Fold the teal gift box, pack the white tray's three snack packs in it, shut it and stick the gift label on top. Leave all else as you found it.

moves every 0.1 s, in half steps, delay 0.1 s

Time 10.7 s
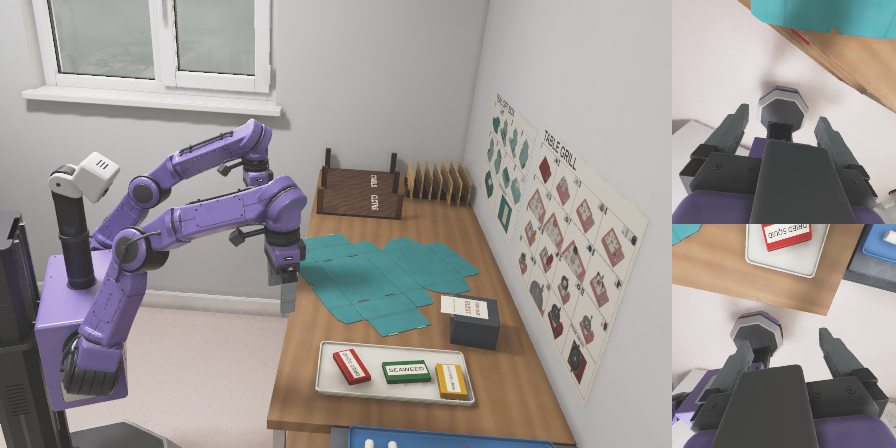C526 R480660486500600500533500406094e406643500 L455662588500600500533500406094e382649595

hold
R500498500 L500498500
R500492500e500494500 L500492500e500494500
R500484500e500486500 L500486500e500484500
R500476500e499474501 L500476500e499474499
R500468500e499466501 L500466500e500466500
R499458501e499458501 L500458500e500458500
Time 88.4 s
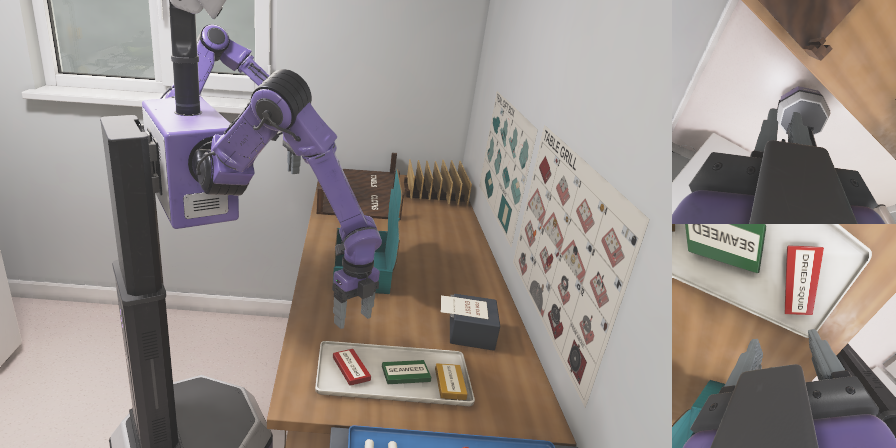C526 R520689505500600501415500447066e477562502 L474671701499600499547500412020e407567703

R502508439
hold
hold
hold
R500500500
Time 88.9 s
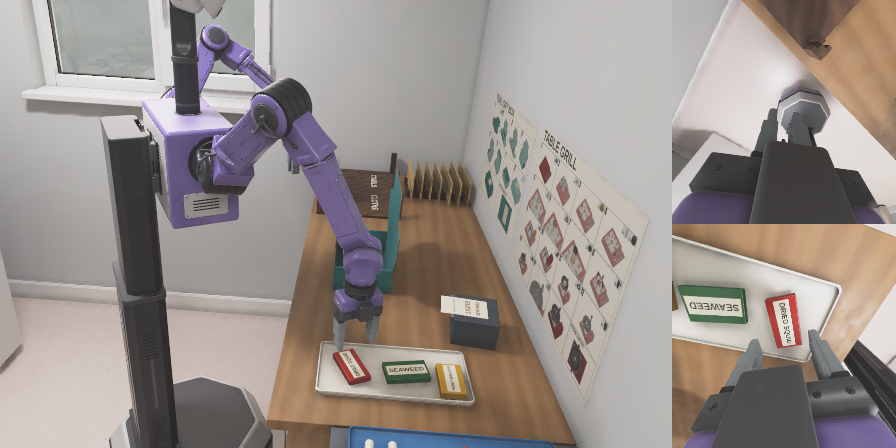C526 R521691491500600500407500463066e478564499 L474671701499600499547500412020e407566703

hold
R500504500
R499526499e523514505
R499552499e543528510
R499572499e557542509
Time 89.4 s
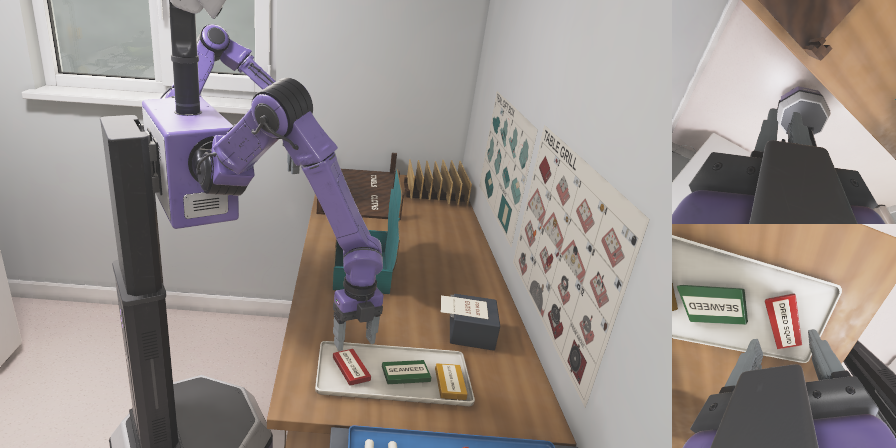C526 R521692491500600500407500463066e479565499 L474671701499600499547500412020e407566703

R499578499e555550502
R499566499
R499550499
R499532501
R499520501501500499487
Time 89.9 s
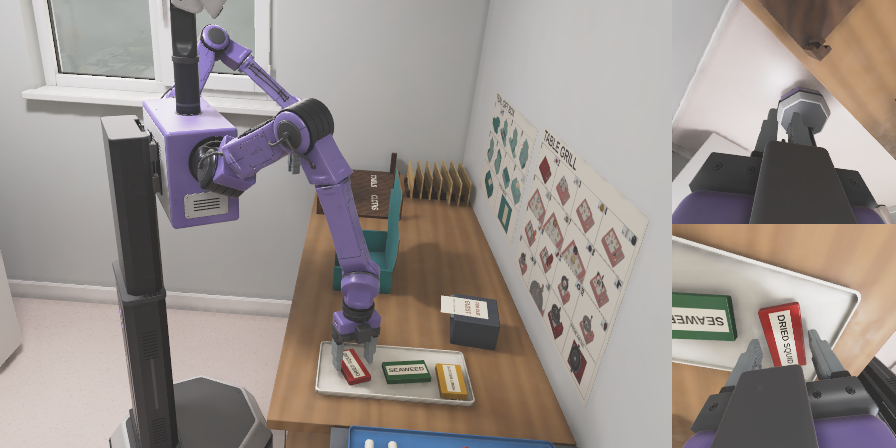C526 R520707491499600500407500463066e489575500 L474671701499600499547500412020e407566703

R500512500
R500506500500500500500
hold
R500500500500500500490
hold
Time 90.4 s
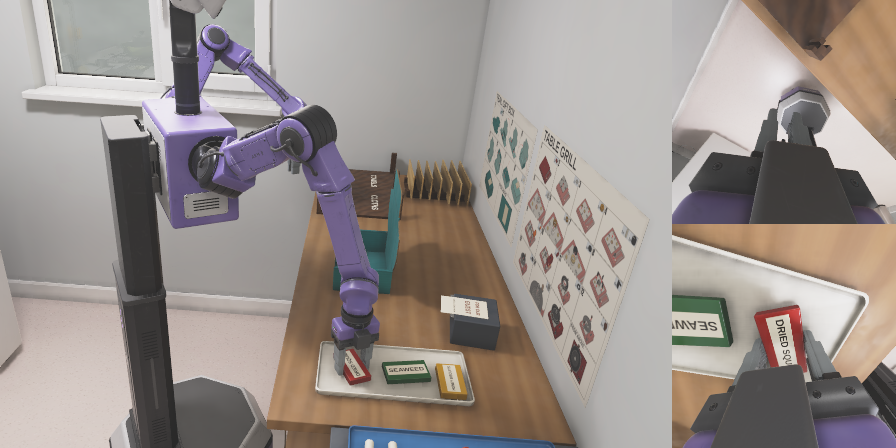C526 R520709491500600500407500463053e490576499 L474671701499600499547500412020e407566703

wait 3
R500498500500500500504
R499498501
hold
R499498501
hold
hold
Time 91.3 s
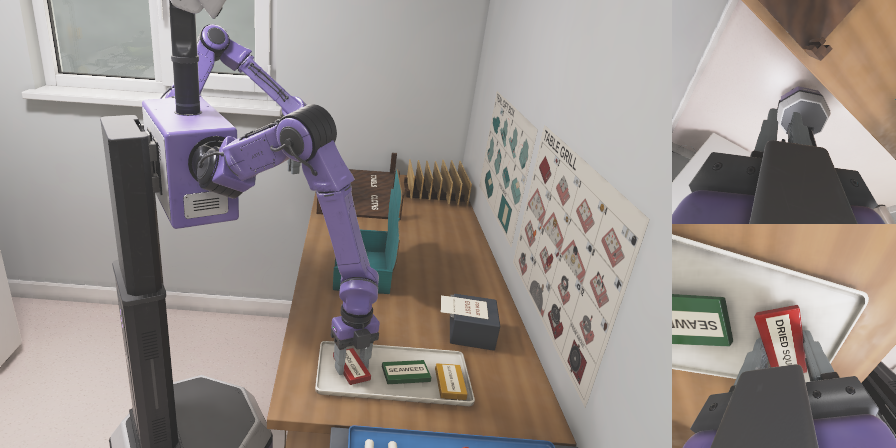C526 R520708491500600501407500463051e490576499 L474671701499600499547500412020e407566703

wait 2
R500486500
R500466500
R501426501
R500390508e454418544
R503382541500490500500e458410570
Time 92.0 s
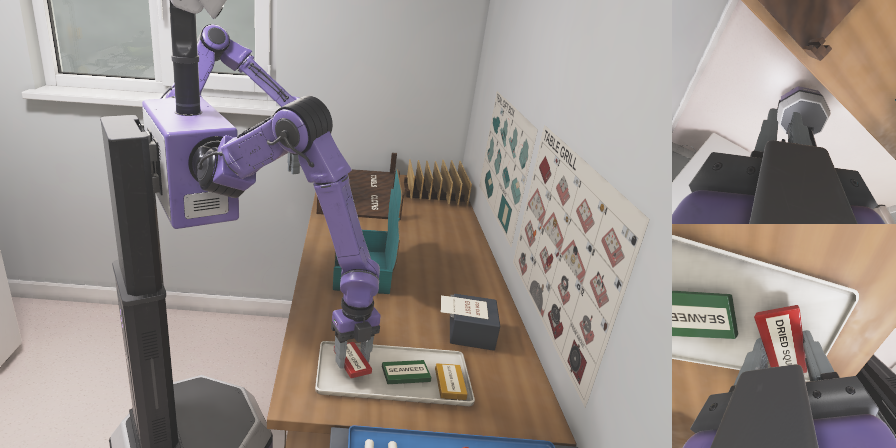C526 R521702491500600501407500463051e487572500 L474671701499600499547500412020e407566703

R506398579500480500500e468420582
R509436617499468501500e488446581
R513466640499462501500
R513488651501460501500
R513494654501458501500
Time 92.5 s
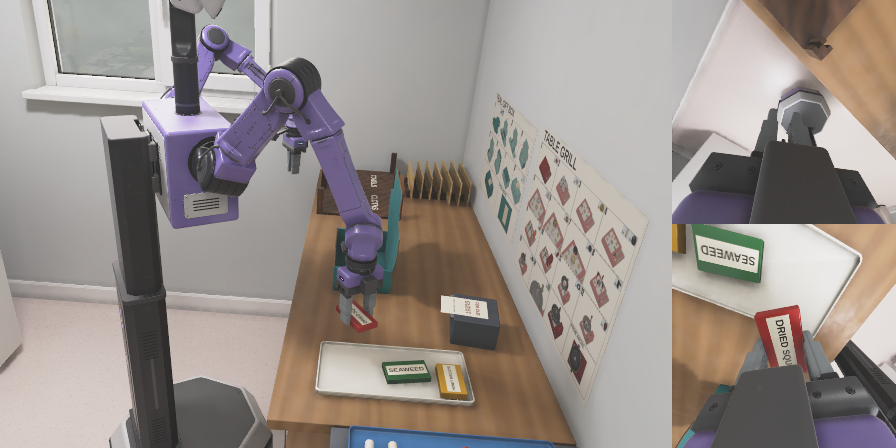C526 R522685510500600499415500448051e482557515 L474671701499600499547500412020e407567703

R513496657503458500500
R513496657503458500500
R512496658503458500500
R513496657501458501500
R513496657500458500500
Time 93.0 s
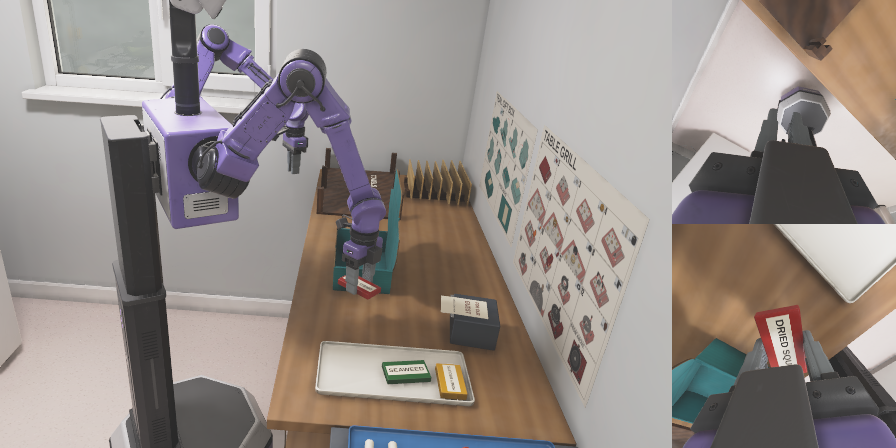C526 R525684541500600500434500425051e486556532 L474671701499600499547500412020e407567703

R515496658500458500500e516512572
R515496658503460500500e517516567
R515496658503458500500e517520564
R515496658503460500500
R515496658503458500500
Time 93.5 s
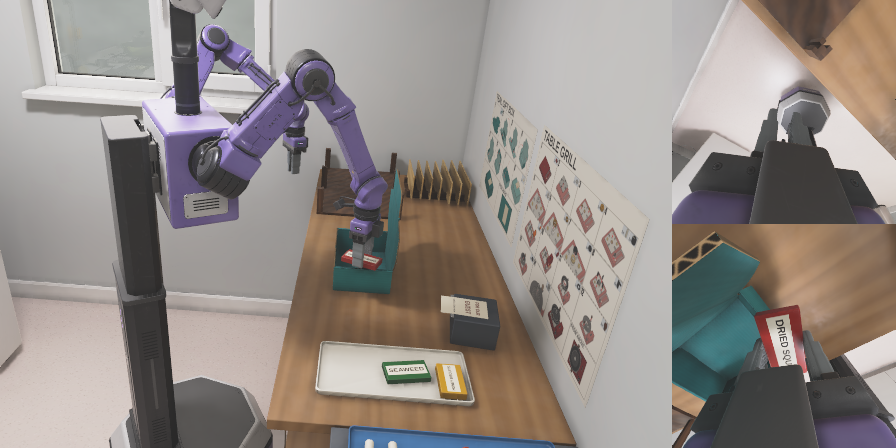C526 R529684572500600499458499409051e489558548 L474671701499600499547500412020e407566703

R513494659503458500500
R512494658503458500500
R512494658503458500500
R513500648501462501500
R509516609501472501500
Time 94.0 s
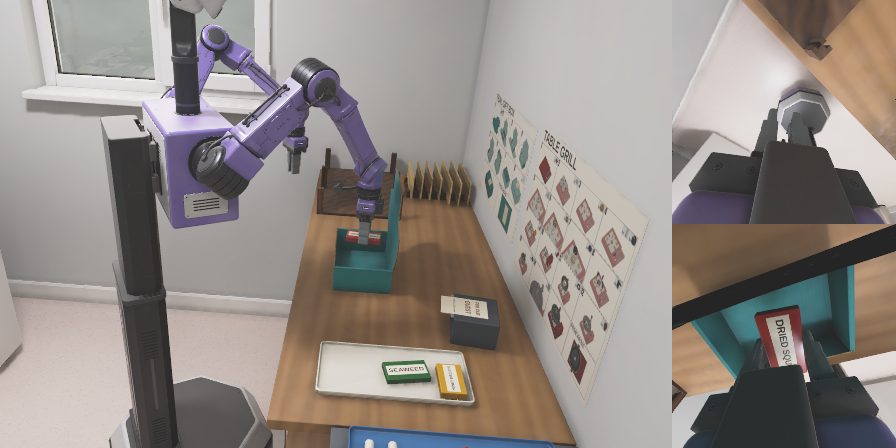C526 R532682607500600500489500401051e493567565 L474671701499600499547500412020e407566703

R505534559
R502534521501494499500
hold
hold
hold
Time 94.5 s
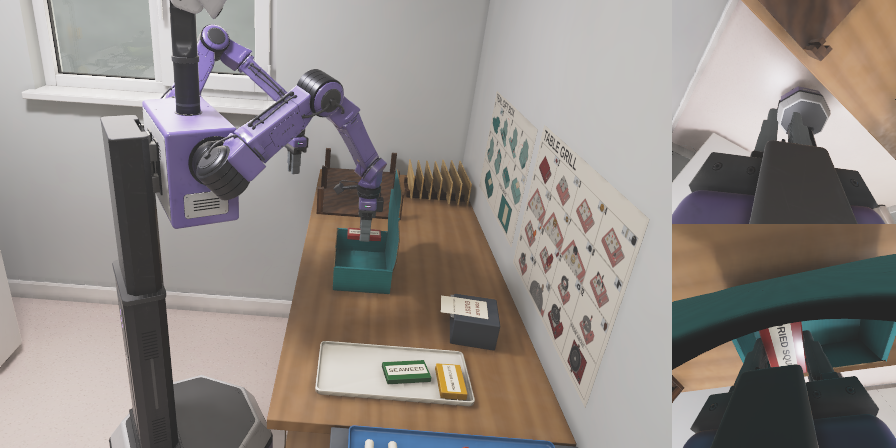C526 R533687615500600500496500400051e495572570 L474671701499600499547500412020e407566703

hold
hold
R500534500
R500568500e522544515
R499598499
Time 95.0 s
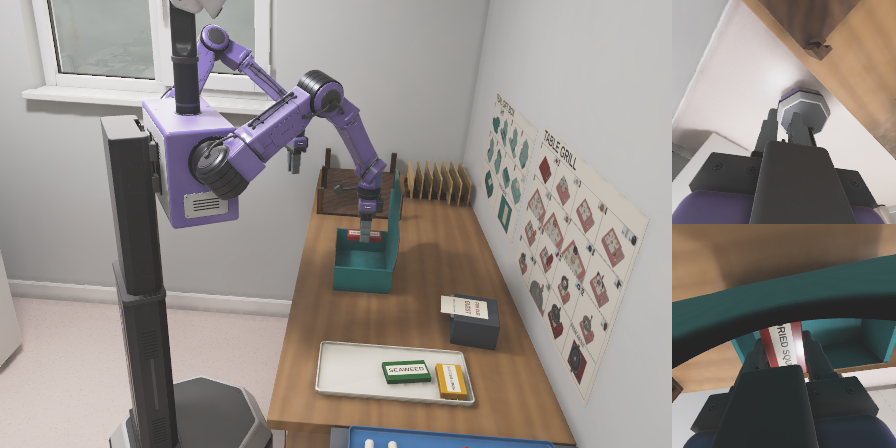C526 R533690615500600500496500400051e495573571 L474671701499600499547500412020e407566703

R501602499
R501584499
R500558500
R499534501
R499520499501500499511
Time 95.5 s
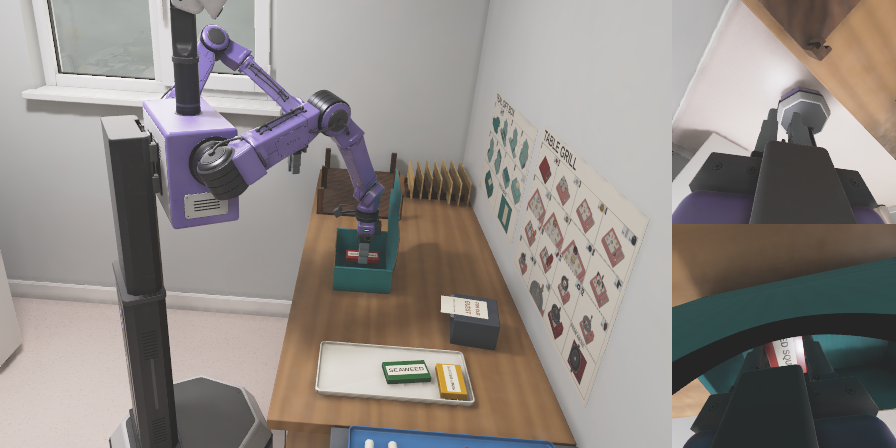C526 R533707615500600500496500400051e500586576 L474671701499600499547500412020e407567703

R500510500
hold
hold
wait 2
R500450497
R500402492
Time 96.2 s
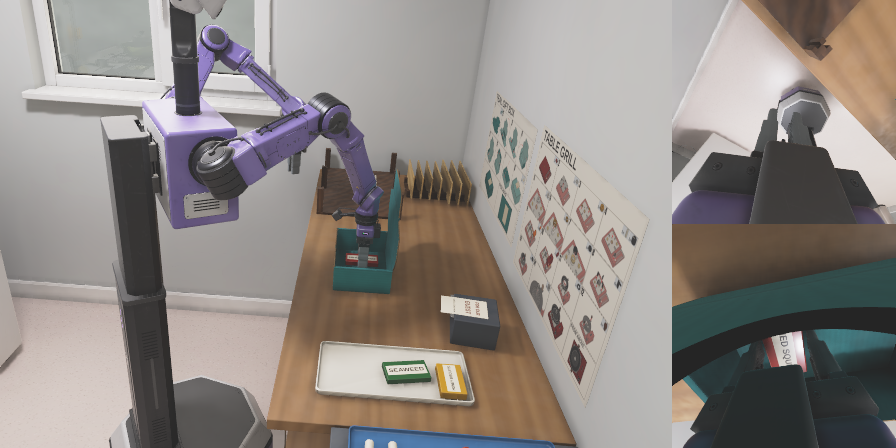C526 R533709615500600500496500400062e500586576 L474671701499600499547500412020e407567703

R501364479
R495362458499500501503
R494392421499498501500
R493430387e483428406
R493466360499496501503
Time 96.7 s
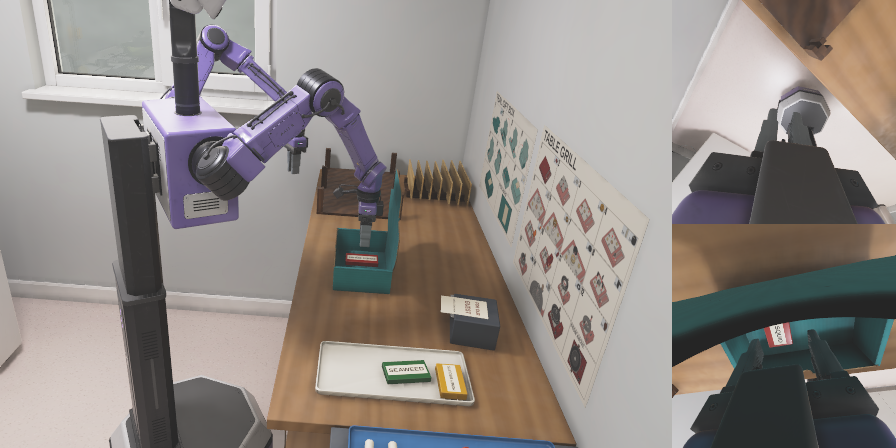C526 R533686609501600500496500400065e494570567 L474671701499600499547500412020e407567703

R493484349499496501505
R492492343
R489494343500496500503
R489494343500496500500
R489496343
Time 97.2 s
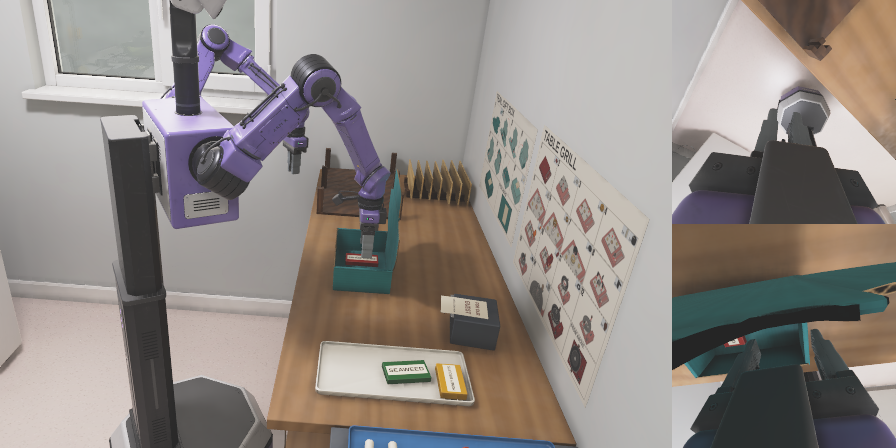C526 R532682579500600500498500400073e492560546 L474671701499600499547500412020e407567703

R489496343499496501500
R491496342499496501504e472492392
R498500343499496501500e472502392
R509504345499494501500e476512396
R526514347497494500500e486528406
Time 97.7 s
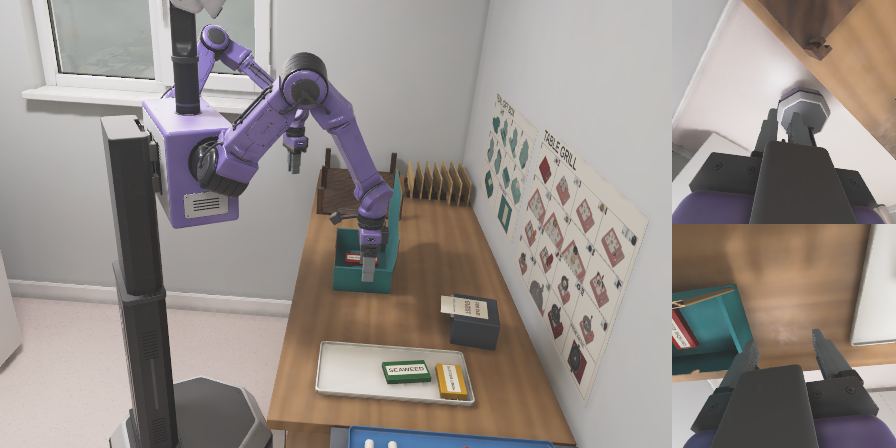C526 R530681545500600501501501400077e485558520 L474671701499600499547500412020e407567703

R544522352497492500500
R555528355497492500500
R561530357499490501500
R564530357497490500500e516558441
R564532357499490499500e522558455
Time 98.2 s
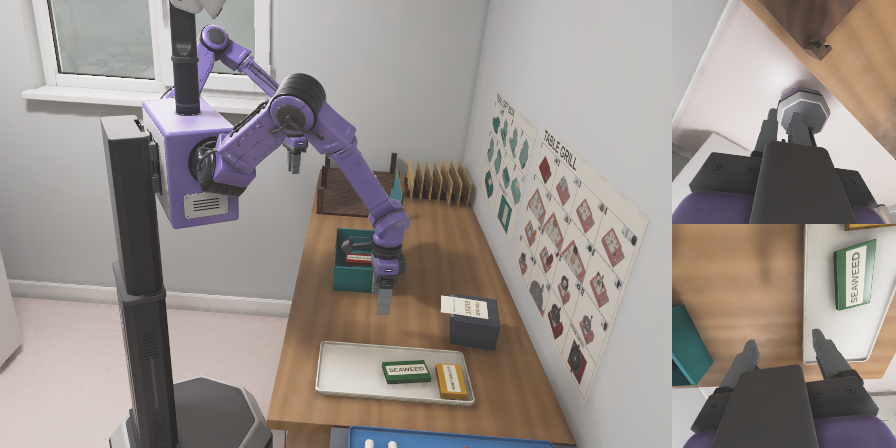C526 R539685516500600501507501400077e486568503 L474671701499600499547500412020e407567703

R564532357499492499500e525562461
R561530366499492499500
R544520402
R525512444
hold
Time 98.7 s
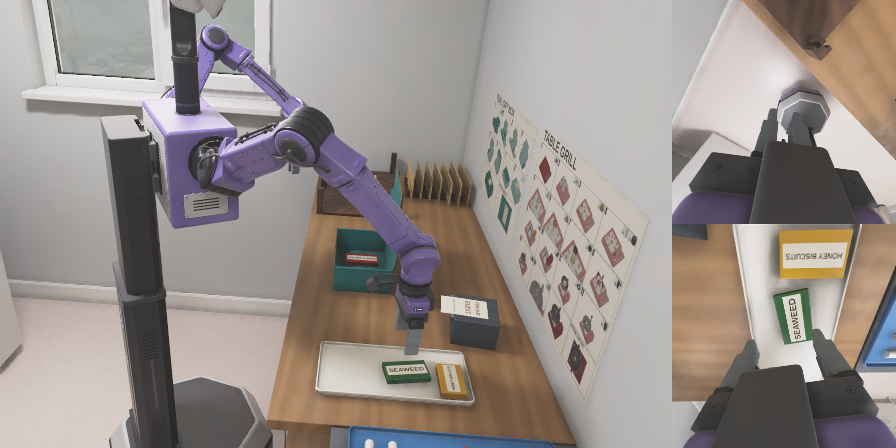C526 R551691490500600501513501401077e489579495 L474671701499600499547500412020e407566703

hold
hold
hold
R500526497500498500497
R497552497
